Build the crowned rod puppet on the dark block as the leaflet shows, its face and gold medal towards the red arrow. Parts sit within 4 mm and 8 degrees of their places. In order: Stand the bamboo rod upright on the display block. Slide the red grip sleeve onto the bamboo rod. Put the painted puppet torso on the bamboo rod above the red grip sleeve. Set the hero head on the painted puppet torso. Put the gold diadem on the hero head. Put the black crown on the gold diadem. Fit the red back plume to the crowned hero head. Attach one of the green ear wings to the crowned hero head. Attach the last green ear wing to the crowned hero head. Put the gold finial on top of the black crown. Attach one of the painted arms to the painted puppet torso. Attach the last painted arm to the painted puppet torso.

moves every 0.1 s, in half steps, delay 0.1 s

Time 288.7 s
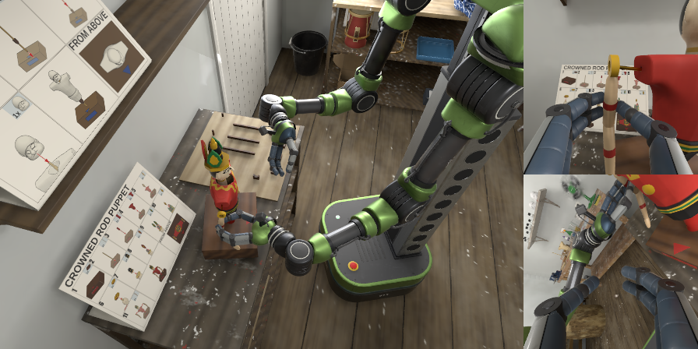C552 R513714418499542409442574535031t500475645i512523646m488524647e584714503 L468719374401501516516509598012t500514645i512485647m488485647e597713389

L501498512
L502498510
L502498510
L501500512
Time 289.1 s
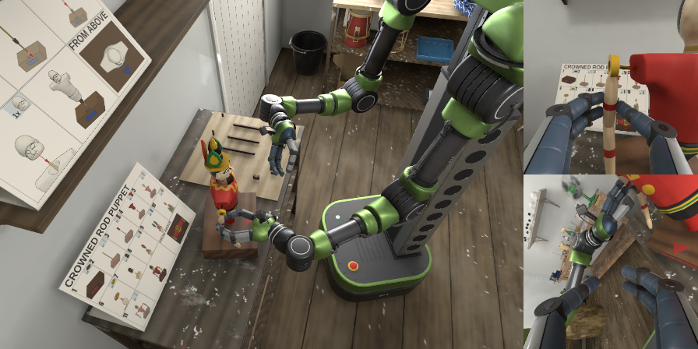C552 R513714418499542409442574535031t500475645i512523646m488524647e584714503 L468720376401502513514509599012t500514645i512485647m488485647e598713390

L500500513
L503500512
L501502512
L502506510
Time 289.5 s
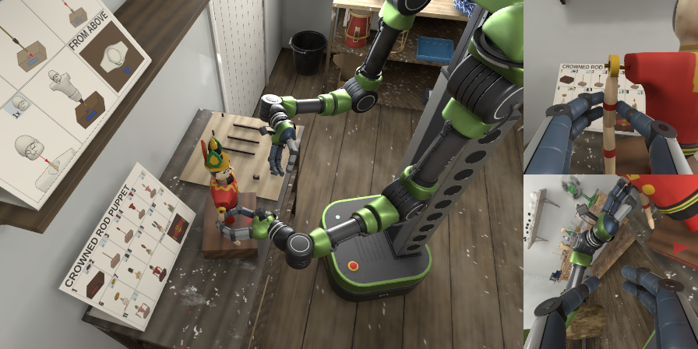C552 R513714418499542409442574535031t500475645i512523646m488524647e584714503 L468720378401502514514509599012t500514645i512485647m488485647e599713390

L501506507
L502504505
L503500504
hold
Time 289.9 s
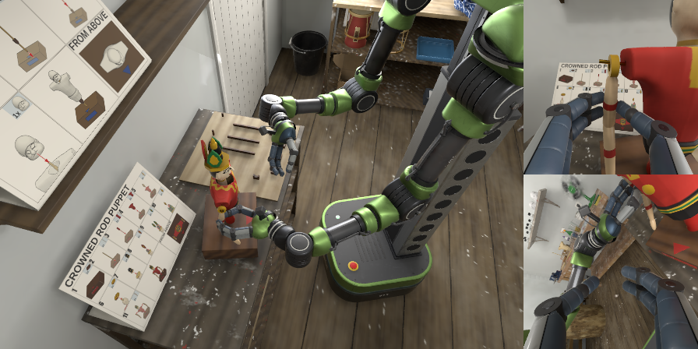C552 R513714418499542409442574535031t500475645i512523646m488524647e584714503 L468721379401502513514509599012t500514645i512485647m488485647e599713391

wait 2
L501498503
hold
Lt500490496i500511496m500511496
Lt500497499i500504499m500504499
Lt500501500i500499500m500499500
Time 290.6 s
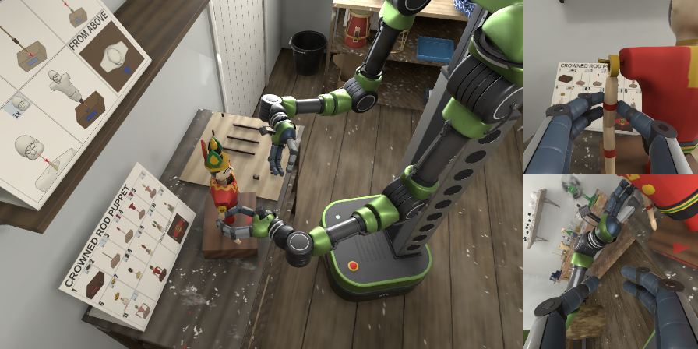C552 R513714418499542409442574535031t500475645i512523646m488524647e584714503 L468721379401502514514509599013t500514645i512485647m488485647e599714391

Lt500502500i500498500m500498500
Lt500503500i500496500m500497500
Lt500504500i500496500m500496500
Lt500509500i500492500m500492500
hold
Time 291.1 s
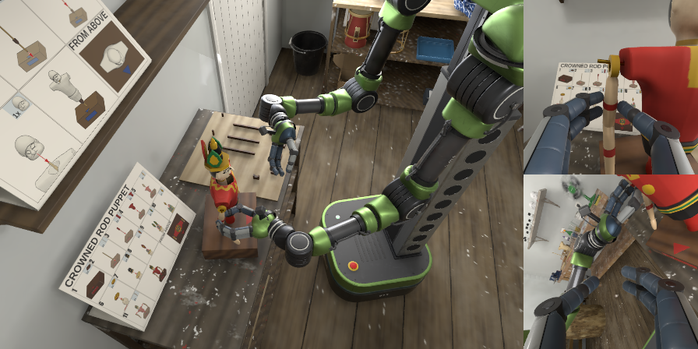C552 R513714418499542409442574535031t500475645i512523646m488524647e584714503 L468721379401502514514509599019t500517645i512482647m488482647e599714391

hold
hold
Lt500501500
hold
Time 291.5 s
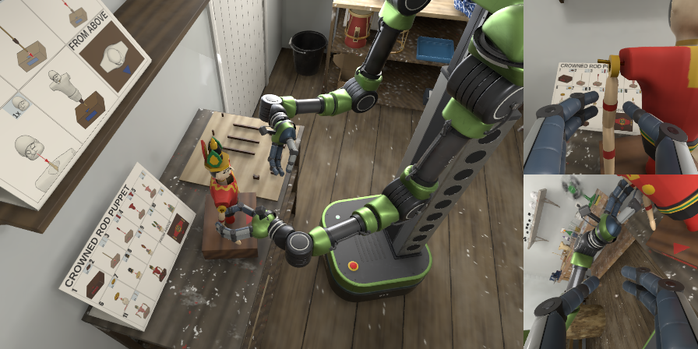C552 R513714418499542409442574535031t500475645i512523646m488524647e584714503 L468721379401502514514509599034t500525645i512475647m488475647e599714391

hold
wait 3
L528498498
L556496494
L585496489
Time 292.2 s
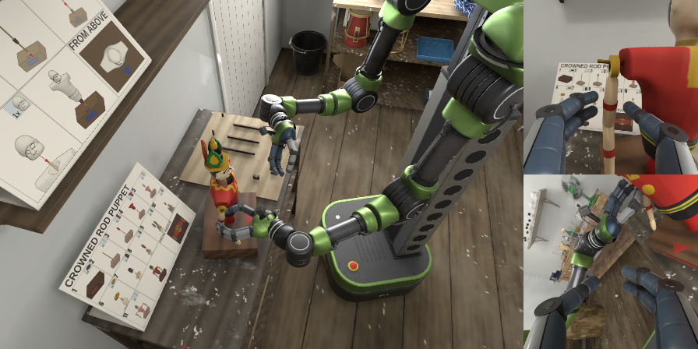C552 R513714418499542409442574535031t500475645i512523646m488524647e584714503 L469721379401502514514509599035t500526645i512475647m488475647e600714391

L599494487
L594496489
L575498491
L545498495
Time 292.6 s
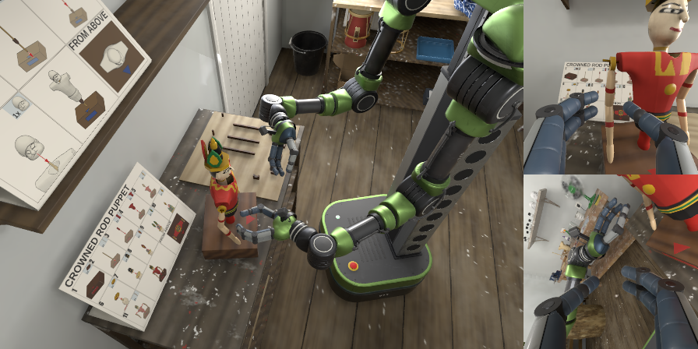C552 R513713418499542409442574535031t500475645i512523646m488524647e584714503 L485721377401502513514509599035t500526645i512475647m488475647e612716396

hold
hold
hold
hold
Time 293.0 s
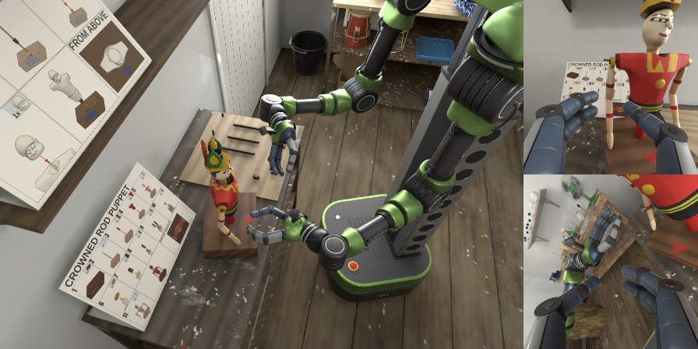C552 R513714418499542409442574535031t500475645i512523646m488524647e584714503 L490721376401502514514509599035t500526645i512475647m488475647e616716398

Rt500495500i500505500m500505500 L526490497t500504500i500496500m500496500
Rt500487500i500514500m500513500 L552482494t500513500i500488500m500488500
Rt500481500i500519500m500519500 L578474490t500517500i500483500m500483500
L588470491t500514500
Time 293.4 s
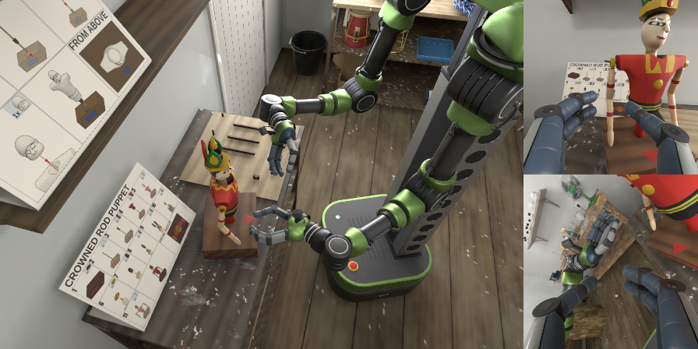C552 R513714418499542409442574535039t500471645i512527646m488528647e584714503 L494719375401502514514509599042t500530645i512471647m488471647e618716400

Rt500491500 L581470492
Ri500504500 L565476493
L539486497
hold
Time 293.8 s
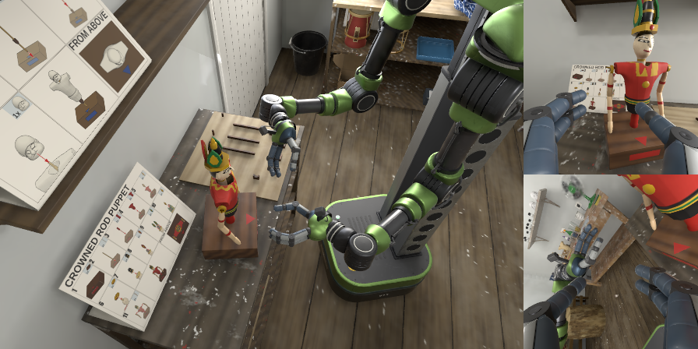C552 R513713418499542409442574535069t500456645i512542646m488542647e584714503 L508715374401502513514509599069t500543645i512458647m488458647e625715406

hold
hold
L502498501
hold
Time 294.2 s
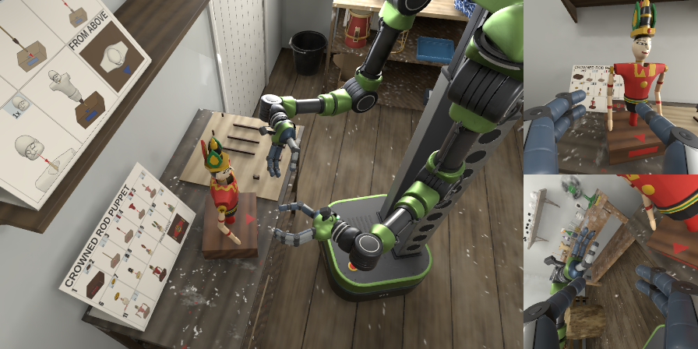C552 R513714418499542409442574535069t500456645i512543646m488543647e584714503 L510714374401502514514509599069t500544645i512457647m488457647e626715407

hold
hold
hold
hold
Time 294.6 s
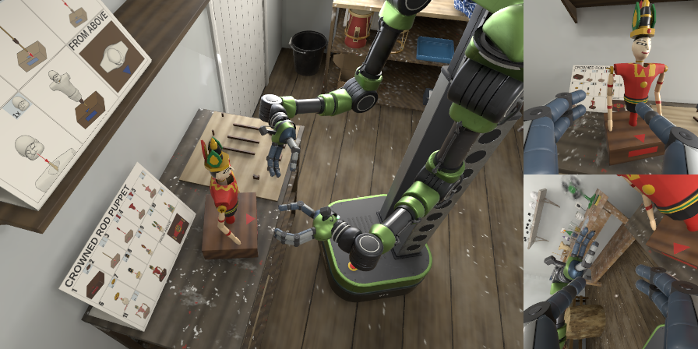C552 R513714418499542409442574535069t500456645i512543646m488543647e584714503 L510714373401502514514509599069t500544645i512457647m488457647e626715407

hold
hold
hold
hold
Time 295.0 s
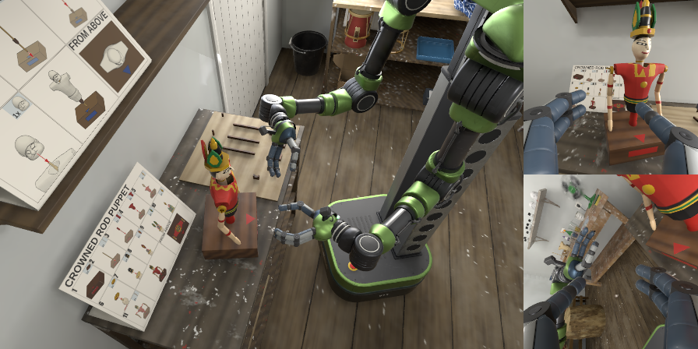C552 R513714418499542409442574535069t500456645i512543646m488543647e584714503 L510714373401502514514509599069t500544645i512457647m488457647e626715407

done
